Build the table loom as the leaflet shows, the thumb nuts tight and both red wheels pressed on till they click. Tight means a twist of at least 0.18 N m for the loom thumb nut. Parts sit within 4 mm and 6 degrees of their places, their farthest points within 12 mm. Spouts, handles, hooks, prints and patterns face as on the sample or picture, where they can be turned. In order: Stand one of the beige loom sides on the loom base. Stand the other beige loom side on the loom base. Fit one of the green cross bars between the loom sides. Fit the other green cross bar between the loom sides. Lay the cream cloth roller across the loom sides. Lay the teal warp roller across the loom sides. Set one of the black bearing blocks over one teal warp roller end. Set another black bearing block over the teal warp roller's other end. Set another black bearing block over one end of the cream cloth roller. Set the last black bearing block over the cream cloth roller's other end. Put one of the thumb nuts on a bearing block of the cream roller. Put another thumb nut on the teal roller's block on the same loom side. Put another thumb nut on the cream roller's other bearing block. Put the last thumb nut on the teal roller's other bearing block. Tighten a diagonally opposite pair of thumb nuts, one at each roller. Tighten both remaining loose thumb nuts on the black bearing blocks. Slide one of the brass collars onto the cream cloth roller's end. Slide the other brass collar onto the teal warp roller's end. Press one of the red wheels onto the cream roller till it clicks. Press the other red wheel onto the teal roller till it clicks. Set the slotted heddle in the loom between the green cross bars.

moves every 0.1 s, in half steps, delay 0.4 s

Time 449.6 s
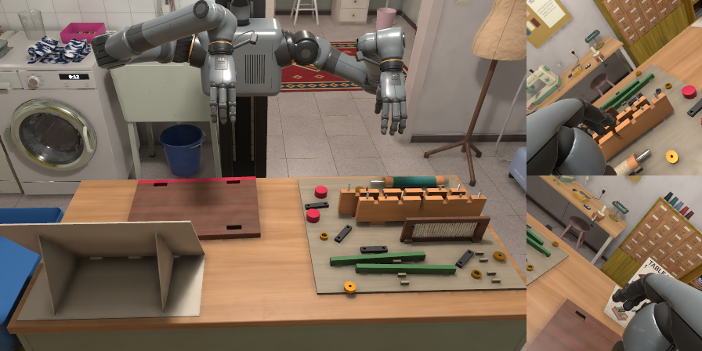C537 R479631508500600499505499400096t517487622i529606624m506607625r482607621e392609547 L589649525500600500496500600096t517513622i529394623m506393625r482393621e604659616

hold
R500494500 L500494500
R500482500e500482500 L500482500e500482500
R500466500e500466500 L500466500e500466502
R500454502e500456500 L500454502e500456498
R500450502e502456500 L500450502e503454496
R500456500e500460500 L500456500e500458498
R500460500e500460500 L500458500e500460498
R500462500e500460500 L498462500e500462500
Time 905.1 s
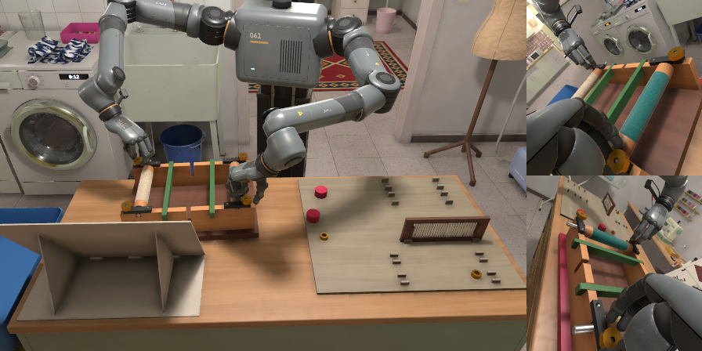C537 R411675511503600497588496452031t517523623i526570624m506570624r486543556e389592603 L493677468498600501595503468032t517478623i526429625m506429625r487458558e579622513

R498498498500444500500t500499500i500502500r500499505 L498498500500422502500r500501502
R498500498502442500500r500499505 L498500500500416502500
R498502498502434502500r500499504 L498500500498404500500r500500501
R496500497500428502500 L498500500498396500500
R498498498500426500500r500500502e521510445 L498500502498392500500
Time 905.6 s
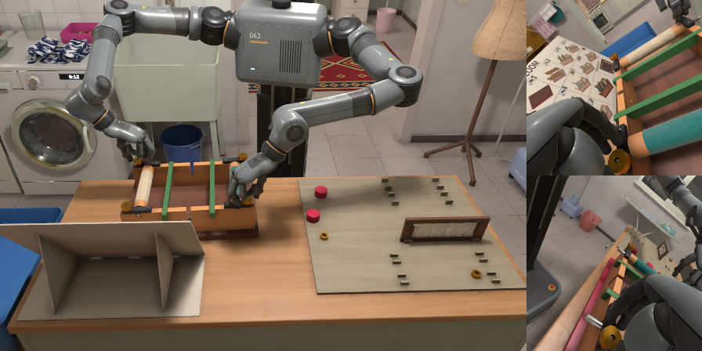C537 R410675511505600499600496507032t516522623i526571624m506572624r487541561e389598589 L492677469497600499588503547035t517478623i526427625m506428625r487459566e596620518

R498500498502426500500 L498502500498390500500
R501504496502426502500 L498504500500390500500e396526487
R501506496500438502500 L498506500500408498500
R500502500500466500500 L498504502499452496500
L500500502
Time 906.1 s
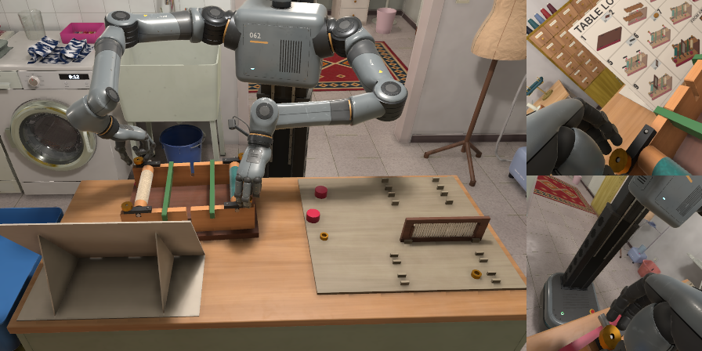C537 R409675510503600502574496567034t516522623i526572624m506572624r487540566e394602574 L492677468499600497514504599035t517479623i526427625m506428625r487460567e587630517

L504498503500498498500
hold
L500502500
Rt500504500i500497500m500496500 Lt500497501i500505500m500505500
R498502498500502500500i499492500 L498500500502502502500t500496501i499506500
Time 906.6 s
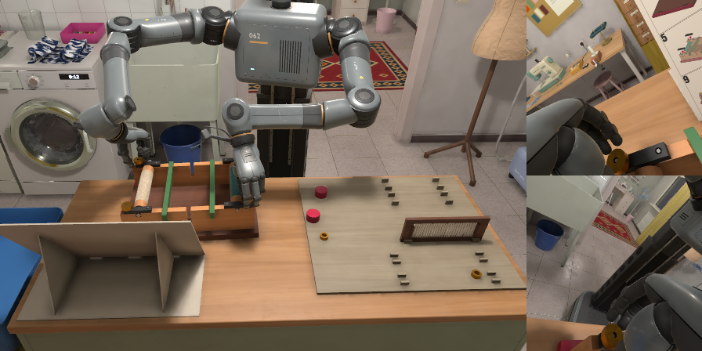C537 R409676510502600504545496589034t516522623i526572624m506572624r487540566e397604568 L492677468502600496462505592035t517479623i526427625m506428625r487460567e570635516

R500500500500508500500i499494500m500495500 L500500500502508502500i499506500m500505500
R502498500500516502500t500503500m500500501 L502500502500516500500t500495500i499506500m500505500
R502500500500530502500t500503500i500503500m500501500 L502498502500532500500t500495500m500504500
R502500502500558500500t500503500e487490526 L502498500500562500500t500498499i500502499m500501499
R501500504498578500500t500503500 L502500500500586500500t500494498i500503498m500502498r500500498
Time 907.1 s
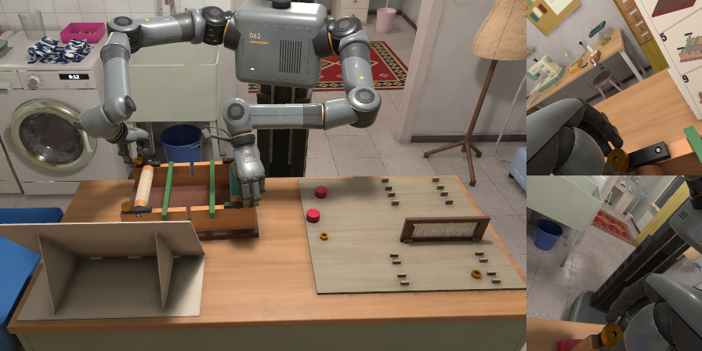C537 R409676510502600504547496588027t516525623i525568624m506569624r487540566e397604568 L491678468501600497463503593028t517476624i525432625m506432625r487460567e570635516

R501498504498586500500t501500500i500499500m500498500 L504498503500594502500t501490497i500505498m500503498r500500497e585472511
R501498504498588498500t501504499i500496500m500496499r500500499 L504496501500594502500t501487497i500506499m500504499
R501500504498588498500t501509498i499494499m500494498r500500497 L502496498500596502500r500500497
R503500505500584500500t501511497i500494499m500495498e484470570 L500496498500594502500i499508498m500505498r500500497
R504500503500580500500t502511498i500494499m500495499r500500497 L500496500500588502500m500505498
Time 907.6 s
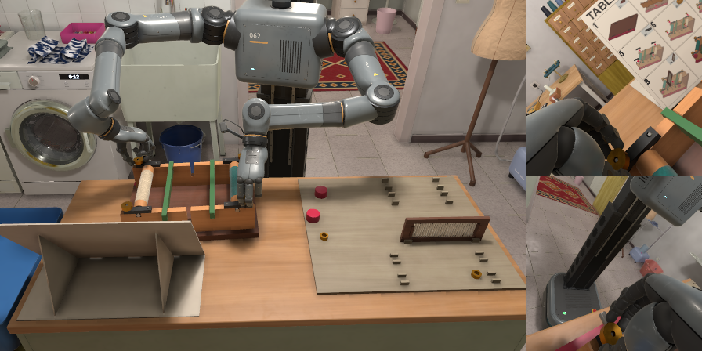C537 R409676510502600502583497556025t516528623i526570624m506569625r487540566e394602574 L492678468500600497516503599022t517473623i525434624m506435624r487460566e582632517

R506498501498578500500t502511497m500496499r500500497 L500496500502584502500r500500497
R508498502498576500500 L500496500502582502500
R508498502498572498500t502512497r500500497 L500496500500580502500
R508500502498570500500m500498499r500500497 L502498500500578500500r500499497
R506502501500572500500t503512497i500496499 L502498498500578500500
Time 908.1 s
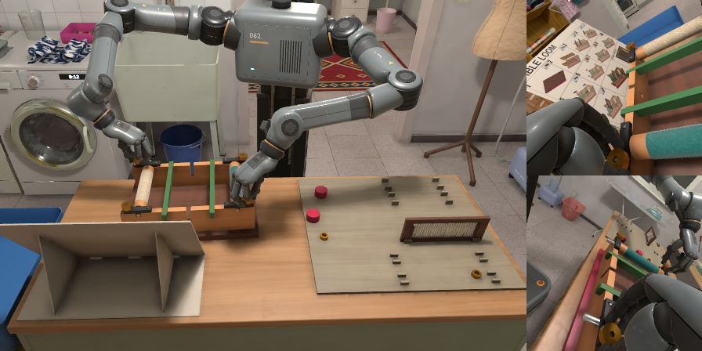C537 R410676510503600499598497479020t516529623i525566624m506564624r487540563e389596592 L492678469497600499586503551021t517472623i525435625m506435624r487460562e596623519

R504502501500564500500r500501497 L504500499500572502500
R506500501498536500500 L502500500500542502500
L502498500500514500500r500499499
Rr500501499
hold
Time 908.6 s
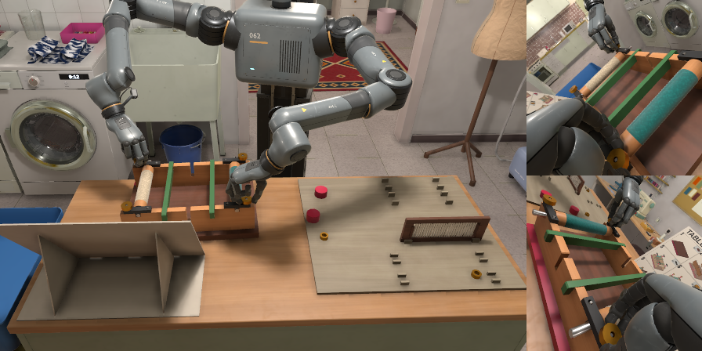C537 R410676511502600497562496422020t516529623i525566625m506564623r487540559e389591608 L492678468496600502598504480021t517472623i525435625m506435624r487459558e587621515

hold
hold
L504498501
L506496501
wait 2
R502498500500500500500
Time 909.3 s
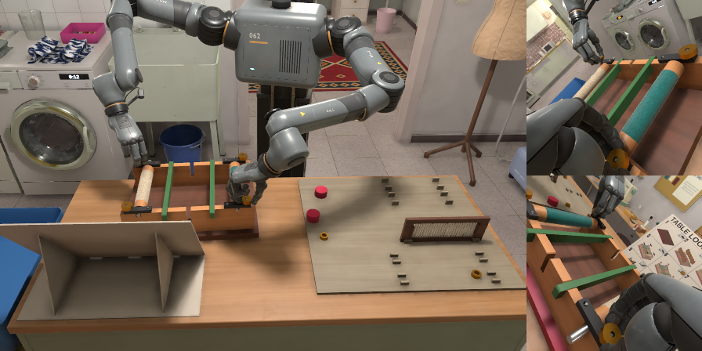C537 R410676510502600496554495416020t516529623i525566625m506565624r486542557e389590611 L492678468496600502595504468021t517472623i525435625m506435624r486458557e582622514

hold
hold
hold
R506500501500498500500t503509498r500501500 L504496501500498500500t502491498i500506499
R508500502500496500500t501504500i500498500m500499500 L506496501500496500500t501496499i500503499m500502499
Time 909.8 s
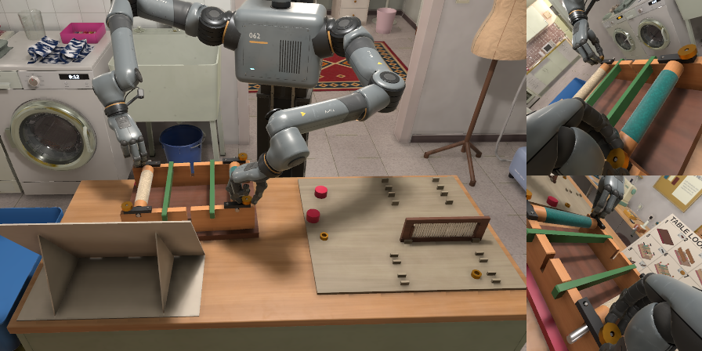C537 R410676510503600496554495416020t516529623i525567625m506565624r486542557e389590612 L493678468496600502595504468021t517472623i525435625m506434624r486458557e583622514

R508496502500490500500t500499500i500501500m500501500r500499500 L505494503500490500500t500501500i500499500m500499500
R508494502500480500500r500499500 L504490503500478500500m500499500
R506496501500456500500t500499500i500502500m500502500 L504492503498454500500t500502500i500498500m500499500
R504496501500434500500t501499499i500503500m500503500 L502496502498430498500t500503500i500498500m500498500
R502498500500426500500t500497499i500505500m500505500 L500500502500418500500t500505500i500495500m500496500r500500501
R498500500500426500500i500503500m500503500 L500502500500418502500m500497499r500501505e536496513
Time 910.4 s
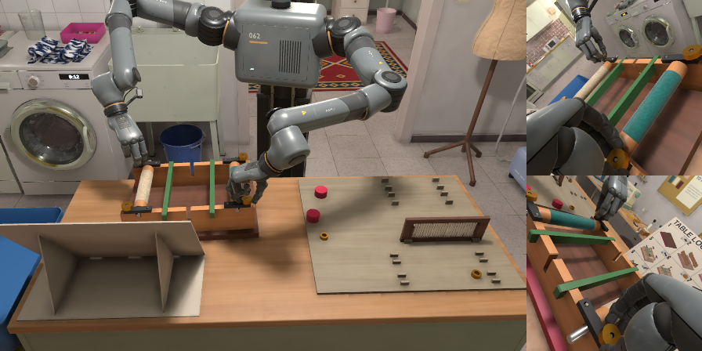C537 R410676510503600496558495419023t516527624i525567625m506565624r486542557e389590611 L493677468496600502596504474023t517472623i525433625m506433625r486458557e584622514

R496500499500426500500i500502500 L500502500500420502500t500503500r500502506
R494500499502422500500 L498500500500416502500m500499500r500502507
R494500499502420500500 L498500500500412500500r500501505
R496500499502416500500t500499501m500501500r500499504e516524422 L498500500500408500500r500500504
R496500499502414500500t501499501r500499505 L498502502498404500500m500501500
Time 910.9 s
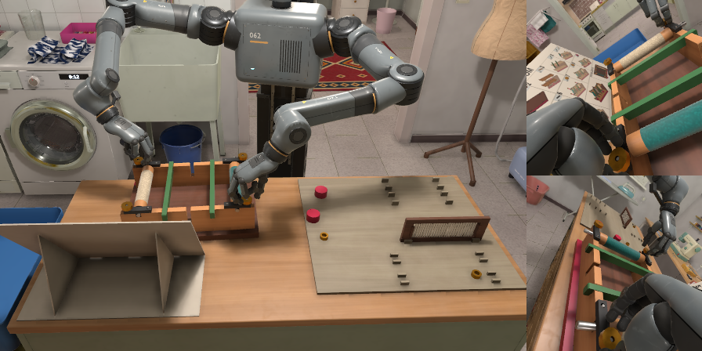C537 R411675511504600497595496468031t516523623i526571625m506570624r487542556e388594599 L493677469497600499592503540032t516477623i526429625m506428624r487458559e596618518

R496500497502414502500m500502501r500500507 L500502502498402500500
R499500496502412502500r500499506 L500502500500402500500
R499502496502410502500r500499505e528510442 L500504498500404498500e408526490
R498504498502420502500 L498504498501412496500
R498502498502454502500 L498502502501448496500
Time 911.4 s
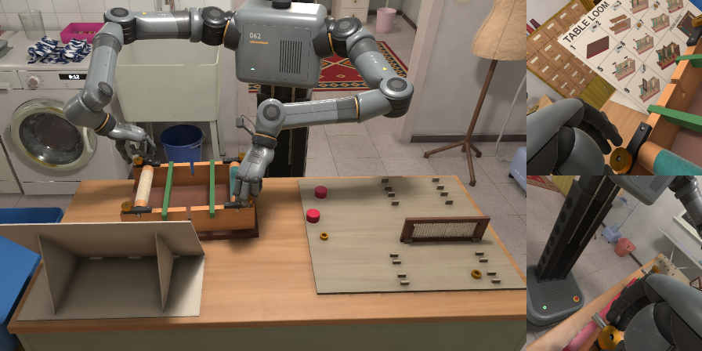C537 R410675511504600501589496545033t516522623i526572625m506571624r487541560e391601580 L492677469498600497529504596034t516478623i526428625m506428625r487460566e591627518

L499502504500484498500
R498498502500498502500
hold
R500500500
hold
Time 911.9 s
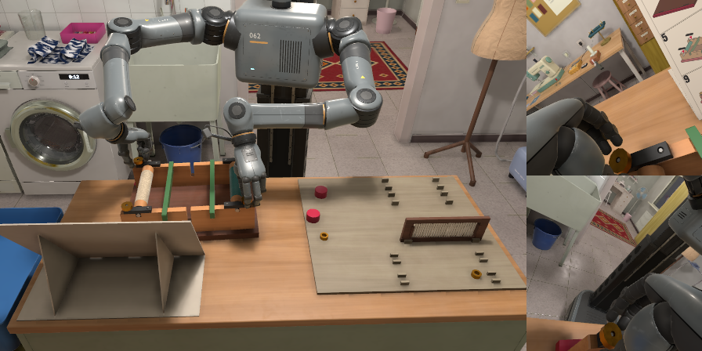C537 R409676510502600504546496589034t517522624i526572625m506572625r487540566e397605568 L492677468502600497462504592033t516478623i526428625m506428624r487460566e571634516

hold
L498500500
L498502500
L498502500
hold
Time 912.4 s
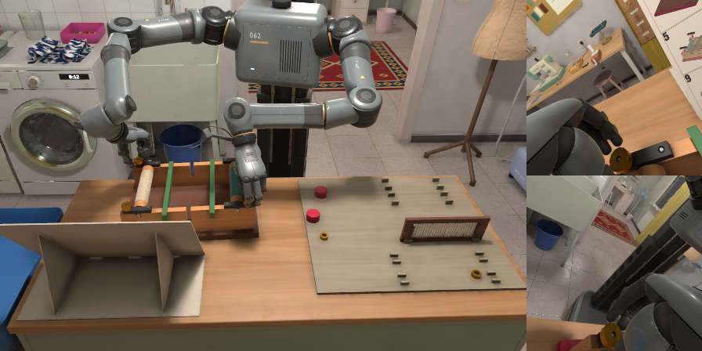C537 R409676510502600504546496589034t517522624i526572625m506572625r487540566e397605568 L492677468502600497462504592033t516478623i526428625m506428624r487460566e570634516

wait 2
R500500500500502500500t500505500i500495500m500495500
R500500502500504500500
R500500502500512500500t500505500i500495500m500495500
R500498500498526500500t500504500i500495500
R500498502498556500500t500504500m500500499
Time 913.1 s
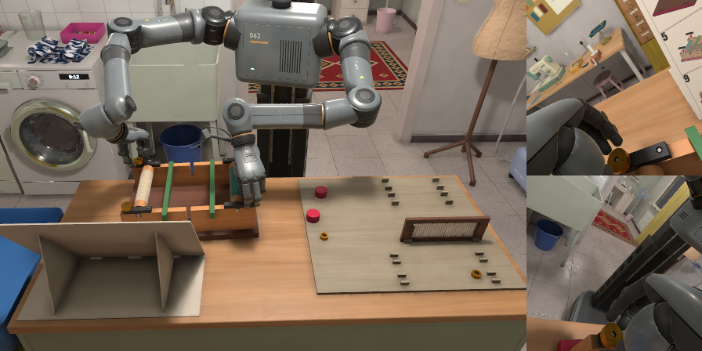C537 R409676510502600504546496589034t517522624i526572625m506572625r487540566e397605568 L492678468502600497462504592033t516478623i526428625m506428624r487460566e570634516

R501500504500588500500t500500499i500499500m500498500e476488546
R501500504500602500500t501505499i500498499m500496499r500500499
R501500504500604500500t501509497i500496498m500493498r500500497
R504500503498604500500t501511497i500495498e477468585
R504500503498604500500t501511498i500494499m500493498r500500497
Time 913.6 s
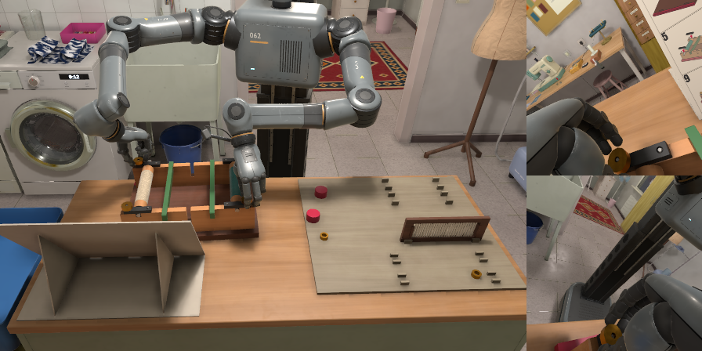C537 R409676510502600502566497575023t517528624i525565625m506568625r487540566e395604572 L492678468502600497462504592033t516478623i526428625m506428624r487460566e570634516

R506498501498604500500t501511498r500500497
R508496502498602500500
R504500501498590500500t501511497r500500497
R502502500498578500500
R500502500498566500500r500501497
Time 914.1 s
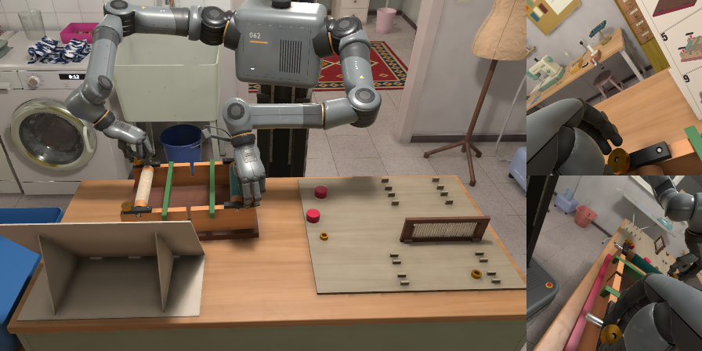C537 R410676511503600499599497487020t517529623i525564624m506566625r487540563e389597592 L492678468502600497462504592033t516478623i526428625m506428624r487460566e570634516

R500502500498538498500 L500500500
hold
R500502498r500501499
hold
Rt501508498i500497499m500496498
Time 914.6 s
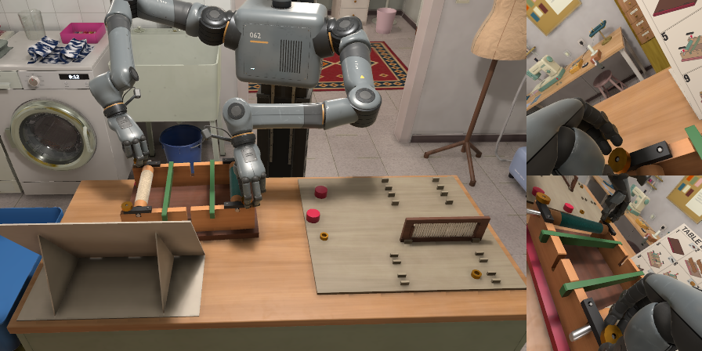C537 R410676511502600496559496419020t517529623i525564625m506566625r487540559e389590611 L492677468502600497462504592033t516478623i526428625m506428624r487460566e570634516

R500502498500498500500t500502500i500499500m500499500
R500500498502496500500t500499500i500501500m500501500r500499501
R502498498502490500500t500499500i500502500m500502500
R502496498500478500500t500498500i500502500m500502500
R500496500500452500500t500498500i500503500m500503500
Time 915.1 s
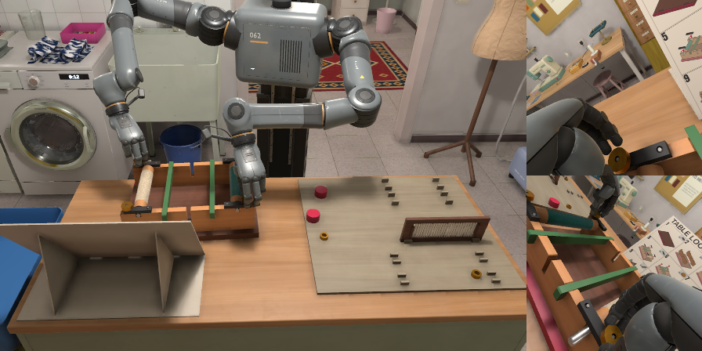C537 R411676511503600495555495416020t517528623i525564625m506566625r487542557e389590612 L492677468502600497462504592033t516478623i526428625m506428624r487460566e570634516

R498498500500426500500t500495500i501506500m500505500r500500501
R498500498500410498500m500504500r500499505e497526426
R496500497500400498500r500499506
R496498497500396500500t500499500i500502500r500500506
R496500499502394500500
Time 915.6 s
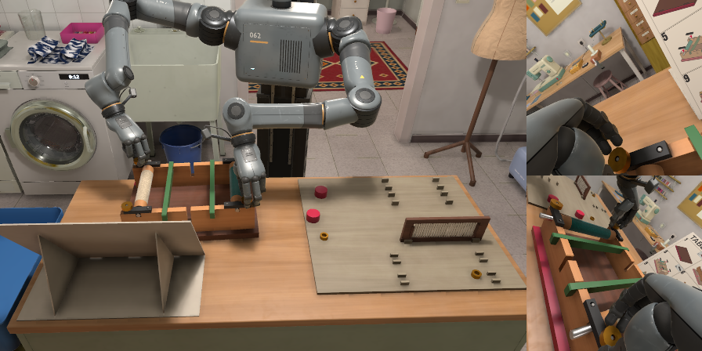C537 R410675511503600497575496434026t517525624i525567625m506569625r487541558e389591608 L492677468502600497462504592033t516478623i526428625m506428624r487460566e570634516

R496500499502394500500r500500502e523530407
R498500498502394500500
R498500498502394502500r500500501
R498504498502394502500e531512439
R498504498502422502500
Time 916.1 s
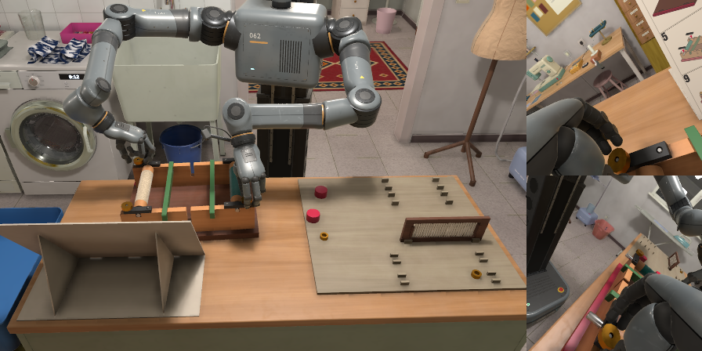C537 R409675510504600500597496524034t517521624i526572625m506572625r487540565e390600586 L492678468502600497462504592033t516478623i526428625m506428624r487460566e570634516

R500500498502466502500
hold
hold
hold
hold
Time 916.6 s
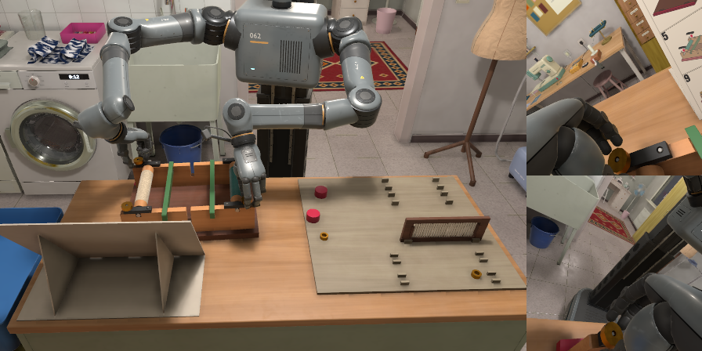C537 R409676510502600503546496588034t517521624i526572625m506572625r487540566e397605568 L492678468502600497462504592033t516478623i526428625m506428624r487460566e570634516

Rt500504500i500497500m500496500
R500500502500504500500t500505500i500495500m500494500
R499500504500512500500t500505500
R498500502500526500500t500504500i500495500m500494500
R500500502500558500500t500504500i500495500m500500499
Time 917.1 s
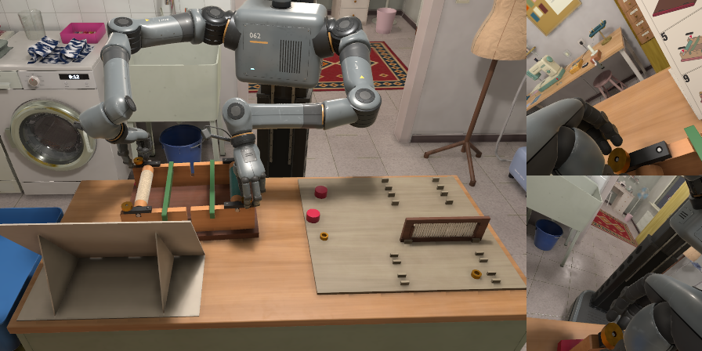C537 R409676510502600504546496589034t517521624i526572625m506572625r487540566e397605568 L492678468502600497462504592033t516478623i526428625m506428624r487460566e570634516

R500500502498588502500t500504500
R499500504498600500500t501504499i500499499m500497498e472478570
R501500504498604500500t501507498i500497499m500493499r500500497
R504500503500606500500t501510497i500495498m500491498
R504498503498606500500r500500497
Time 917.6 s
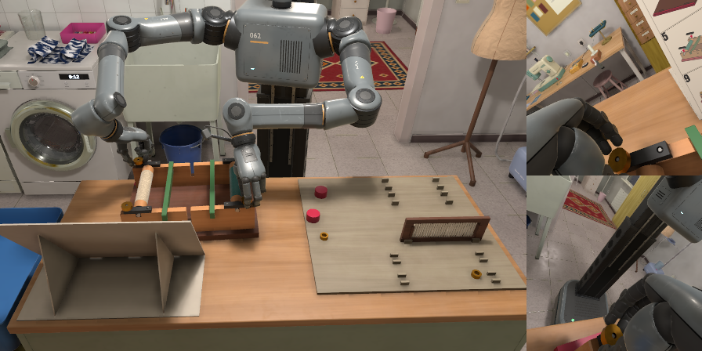C537 R409676510502600503572496569023t517527624i525566625m506567625r487540566e395605571 L492678468502600497462504592033t516478623i526428625m506428624r487460566e570634516

R506498501498604500500t501510497i500494498m500491497r500500497
R506496499498602498500i500495499r500500497
R502498498498592500500
R500500500498578502500r500500497
R500500500498566500500
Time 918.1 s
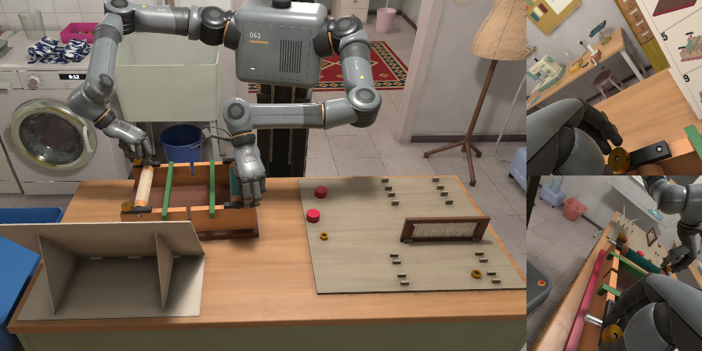C537 R410676511503600499597497478020t517529623i525564624m506566625r487540563e389598593 L492678468502600497462504592033t516478623i526428625m506428624r487460566e570634516

R500500500498538498500
Rt500511497m500493498r500501498
R498500500500502500500t500509498i500497499m500494498
Rt499507498i500498499
Rt499508498i500497499r500501499
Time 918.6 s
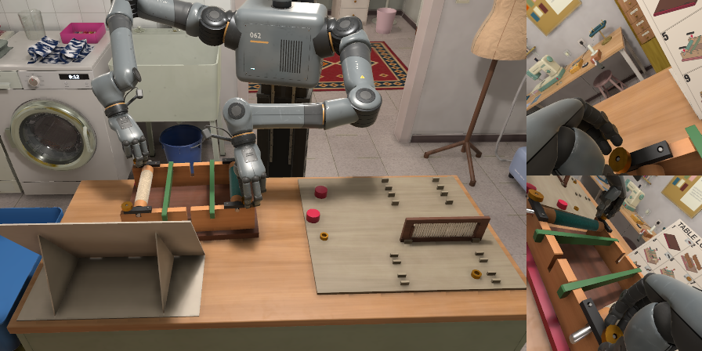C537 R411676511502600496556495418019t518529623i525564624m506566625r487540559e389590610 L492677468502600497462504592033t516478623i526428625m506428624r487460566e570634516

Rt500506499i500498500m500495499
R500500498500498500500t500502500i500499500m500499500
R500500498500496500500t500499500i500501500m500501500r500499501
R500498498500490500500t500499500m500502500
R500494498500478500500t500498500i500502500m500502500
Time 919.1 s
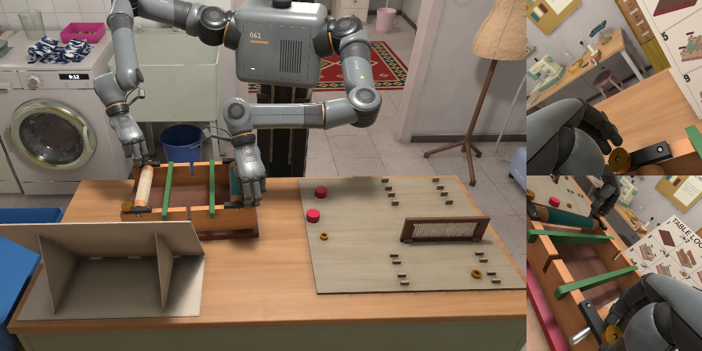C537 R410676511502600496555495416020t517529623i525564624m506566625r487542557e389590612 L492678468502600497462504592033t516478623i526428625m506428624r487460566e570634516

R500496500502450500500t500498500i500503500m500503500
R500498500502426500500t500496500i501505500m500505500r500500502e495518444
R498500500500412498500t499495499i500505500r500499505
R496500499500400498500t499496500r500499506
R496500499502394498500t499498500r500500506e509532406
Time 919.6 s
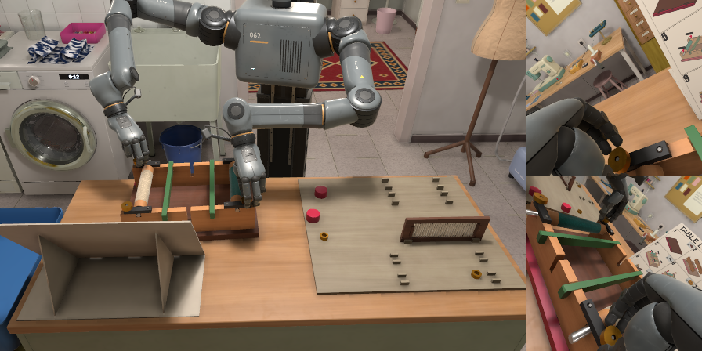C537 R410675511502600496566496425024t518526624i525566624m506568625r487541558e389590610 L492677468502600497462504592033t516478623i526428625m506428624r487460566e570634516

R498500498502394498500i500501500r500500504
R498498498502394500500
R498500498502394500500
R498502498502394500500r500500501e532518423
R500504498502394502500
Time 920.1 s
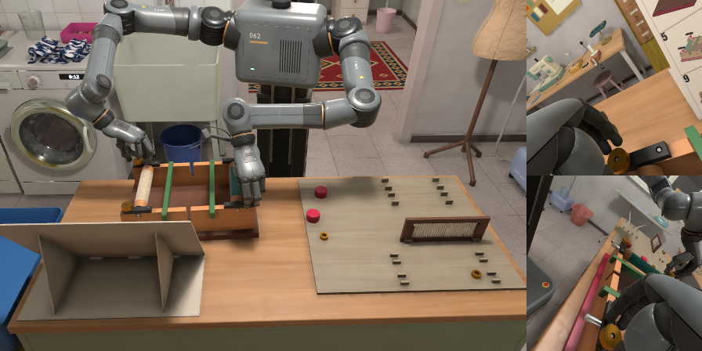C537 R409676511504600499600496504035t517521623i526571624m506572625r487540565e389598591 L492678468502600497462504592033t516478623i526428625m506428624r487460566e570634516

R500502498502422502500
R502500498502464502500
R500500502
hold
hold
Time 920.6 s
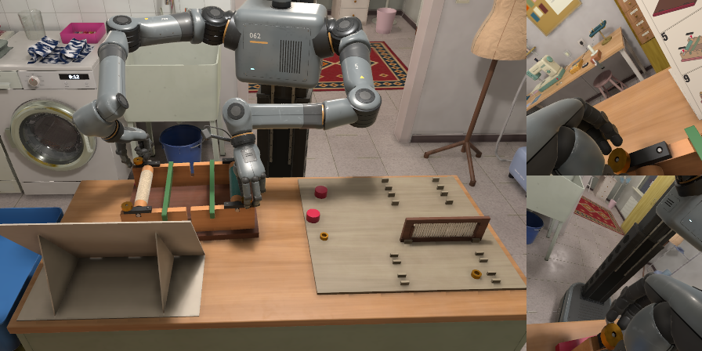C537 R409676510503600503553496585035t517521623i526572624m506573625r487540567e396604570 L492678468502600497462504592033t516478623i526428625m506428624r487460566e570634516

hold
hold
R502500500
hold
hold
